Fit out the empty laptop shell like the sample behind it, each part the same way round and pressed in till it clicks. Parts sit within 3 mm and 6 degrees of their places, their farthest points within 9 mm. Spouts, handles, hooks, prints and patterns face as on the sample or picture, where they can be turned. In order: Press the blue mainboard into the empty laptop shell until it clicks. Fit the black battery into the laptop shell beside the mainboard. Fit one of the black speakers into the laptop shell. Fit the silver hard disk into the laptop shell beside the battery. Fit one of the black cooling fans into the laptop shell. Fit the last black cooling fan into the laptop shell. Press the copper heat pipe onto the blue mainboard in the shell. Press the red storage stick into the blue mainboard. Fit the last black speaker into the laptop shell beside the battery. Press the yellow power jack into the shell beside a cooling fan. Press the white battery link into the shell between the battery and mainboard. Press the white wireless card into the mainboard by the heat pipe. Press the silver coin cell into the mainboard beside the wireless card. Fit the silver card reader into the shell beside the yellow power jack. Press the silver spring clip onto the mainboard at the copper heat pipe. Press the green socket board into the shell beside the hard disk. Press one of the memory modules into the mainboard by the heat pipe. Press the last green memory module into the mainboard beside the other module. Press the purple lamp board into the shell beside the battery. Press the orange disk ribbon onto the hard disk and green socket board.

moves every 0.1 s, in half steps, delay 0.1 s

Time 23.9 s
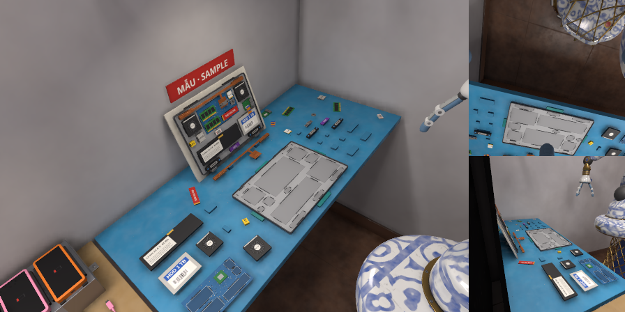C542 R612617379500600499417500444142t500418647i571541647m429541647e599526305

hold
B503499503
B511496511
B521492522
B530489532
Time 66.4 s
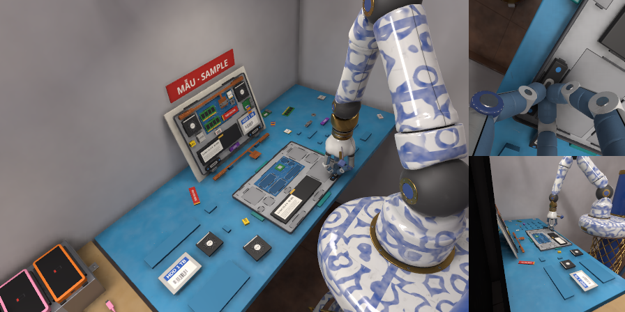C542 R561688427500600500425500566001t500490646i507504645m494504645e565549398

R497528503
hold
R497518503
R497510503
R497500503t500501499i501500500m499500500
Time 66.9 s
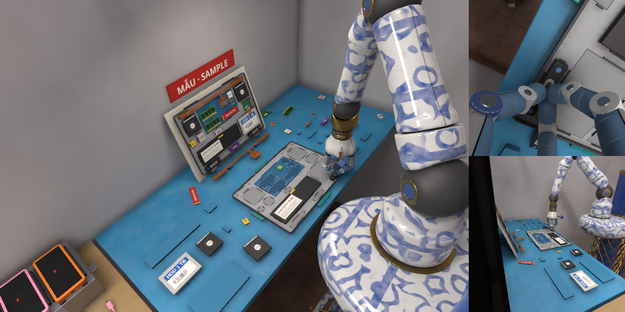C542 R561688427500600500425500566001t500491646i507504644m494504644e564549398

R497492503t500496500i505503501m495503501
R499490501t500493500i508505502m492505502
R500494500t500493501
hold
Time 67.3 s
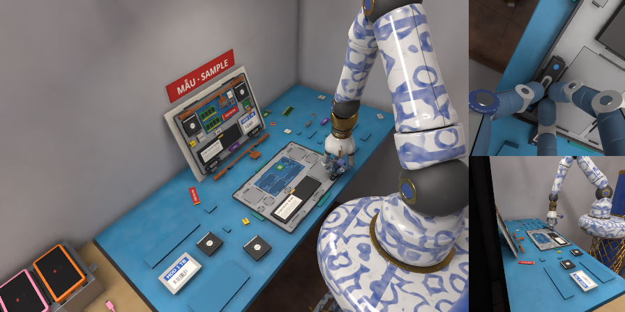C542 R561687428500600500425500566009t500487646i511506645m490506645e565548397

hold
R500494500
R499488499t500498500i503502500m497501500
R489484494t500492500i507504500m493504500
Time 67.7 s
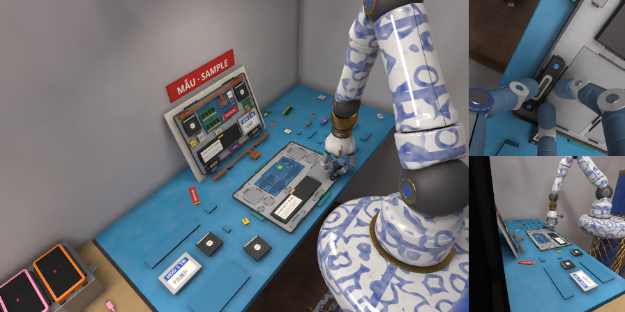C542 R561686428500600500425500566019t500482647i515508646m485509646e565548397

R477484486t500487500i512507500m488507500
R457490474t500484500i515508500m485509500
R442494463t500483499i516509500m484509500
R421494453t500483499i516509500m484509500
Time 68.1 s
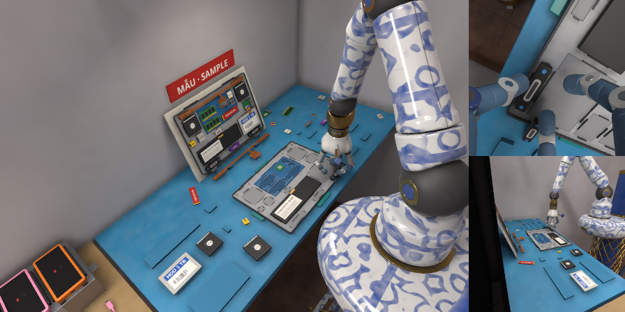C542 R556683424500600500425500566043t500470647i525515646m475515646e561545393

R409494442t500482500i516510500m484509500
R405494440
R404494442m493504500
R404494439
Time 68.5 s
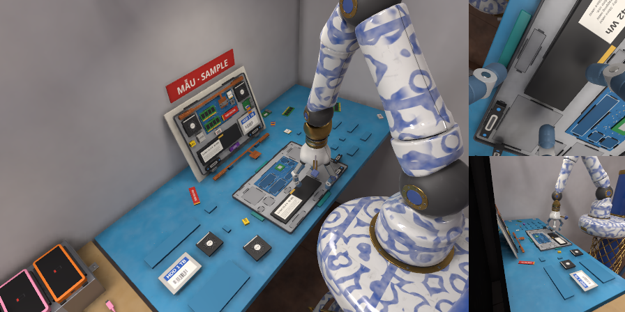C542 R538682413500600500425500566085t500448647i544525647m457525647e549543385

R404496439
R404496439
R404496439
R404498439
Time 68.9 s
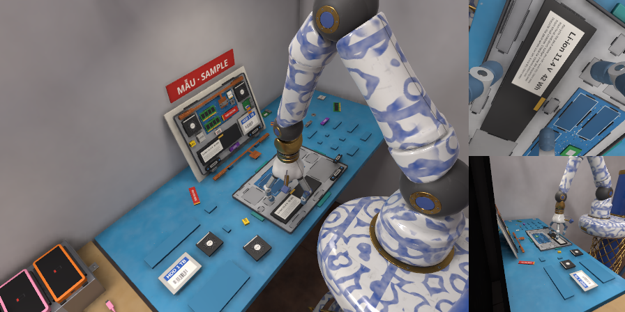C542 R517681400501600500425500566090t500446647i546527647m454527647e536543374

R404498442
R404500442
R405500440e454520447
R404500439
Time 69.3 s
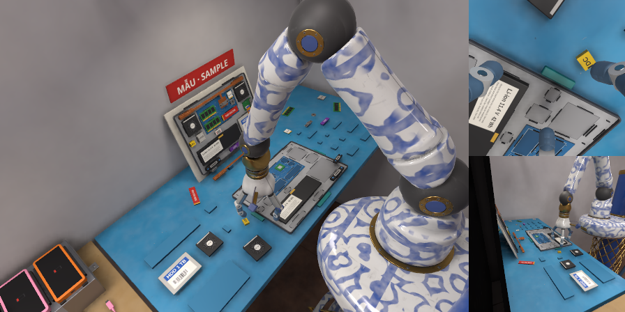C542 R496681386501600500425501566090t500446647i546527647m454527647e525546362

R404502439
R405504440
R405504440
R404504439
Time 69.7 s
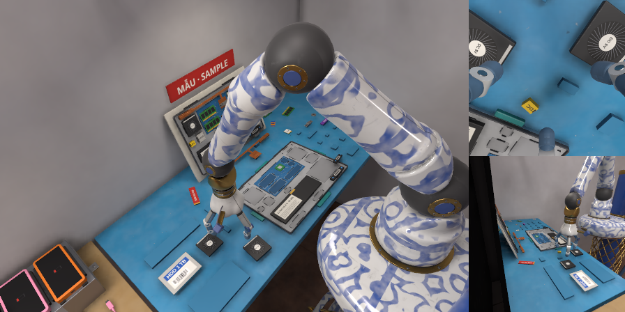C542 R475681373501600500425501567090t500446647i546527647m454527647e515552351

R405506440
R405506440
R408506441
R420504448
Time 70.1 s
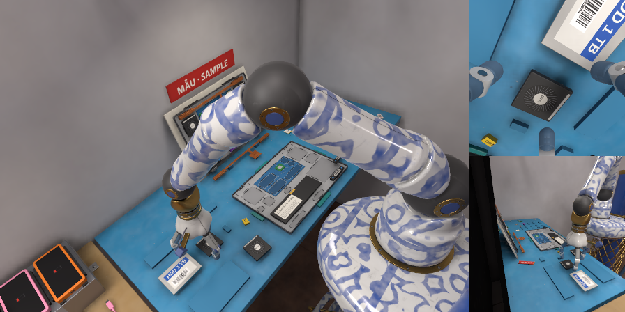C542 R454682360501600500425501566090t500446647i546527647m454527647e507561342

R437500460
R457498474
R474500486499502501500
R487500495
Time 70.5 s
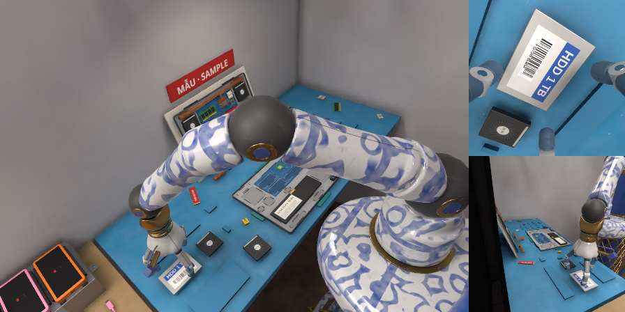C542 R439683351501600500425501566090t500446647i546527647m454527647e501569338

hold
R500498500
hold
R500500500
R500508500
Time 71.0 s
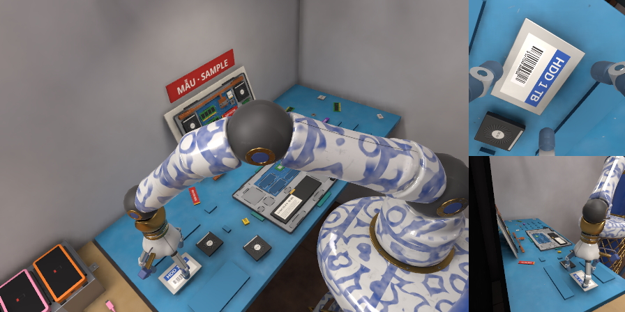C542 R438683350501600500426501567090t500446647i546527647m454527647e501570337

R500514500
R501518501
R501520501
R500518500
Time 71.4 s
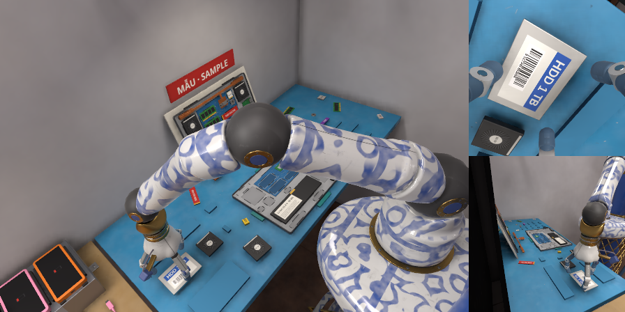C542 R438685350501600500426501567090t500446647i546527647m454527647e500572338

R500512500
R500508500500498500500
hold
R500502500
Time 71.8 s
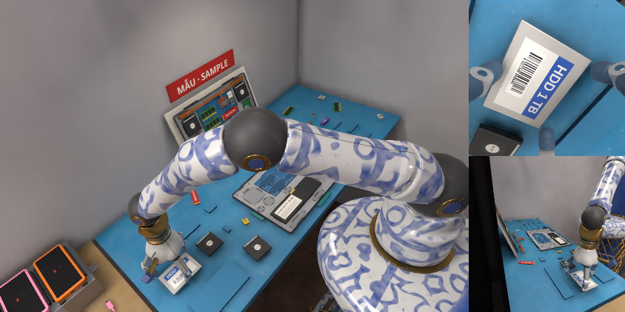C542 R438688350501600500426501567091t500446647i546527647m454527647e499574338

hold
Rt500505500i495497500m505497500
Rt500511500i490494500m510494500
Rt500512500i490494500m510494500
Rt500512500i490494500m510494500
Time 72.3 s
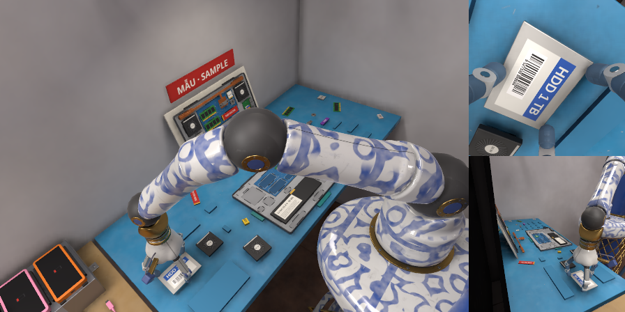C542 R438689350501600500425501567079t500452647i540524647m460523647e499574338

Rt500505500i490493500m499500500
Rt500500499i490493500
Rt500504499i497496499m504496499
Rt500509499i493493498m510493498
Rt500513498i489491496m515491497
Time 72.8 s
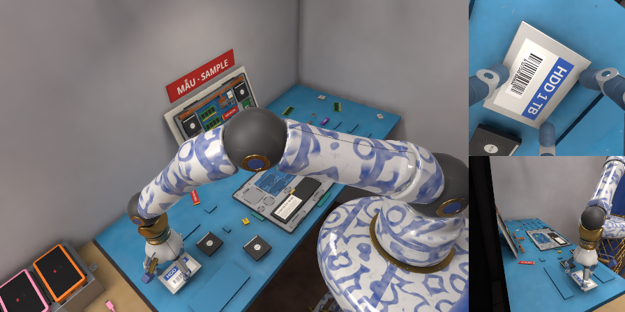C542 R437688350501600500425501567073t500452647i535523647m461522647e499574338

hold
hold
hold
hold
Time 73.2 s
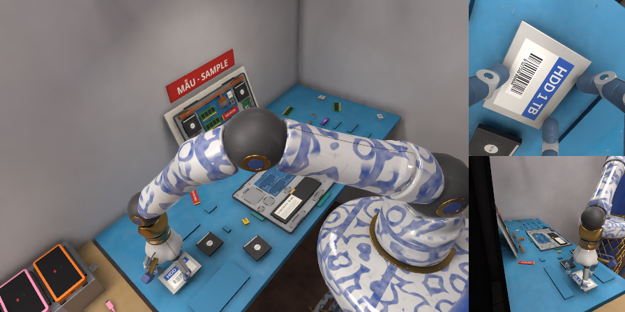C542 R438688350501600500425501567065t500453647i530523646m470523646e499574338

R501496499
R503490500
R511480509
R522472518
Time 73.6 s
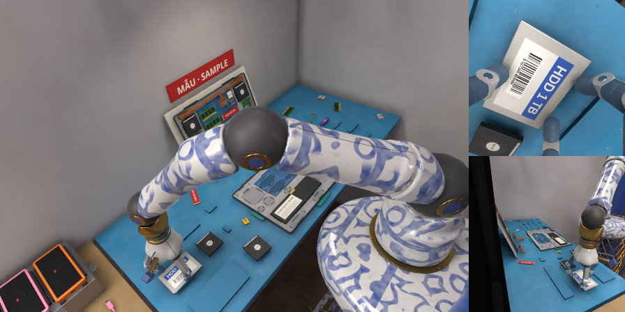C542 R438687350501600500425501567064t500452647i528522645m472522646e499573338

R537470529
R552474539
R568482554
R582488563
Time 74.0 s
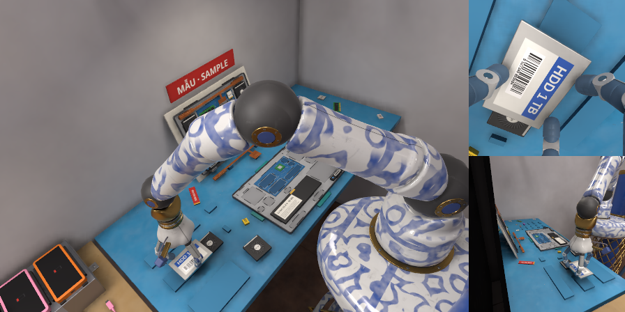C542 R447682357500600500425500566064t500452647i528522645m472522646e504565341

R586492568
R586494568
R586494568e532468535
R586494568
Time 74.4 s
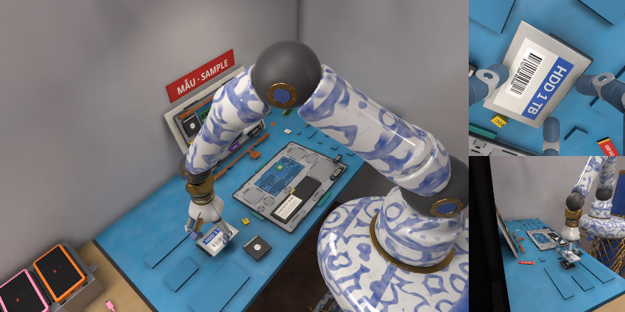C542 R466680372500600500425500566064t500452647i528522645m472522646e512555350

R588496566
R589496568
R586496568
R586498568
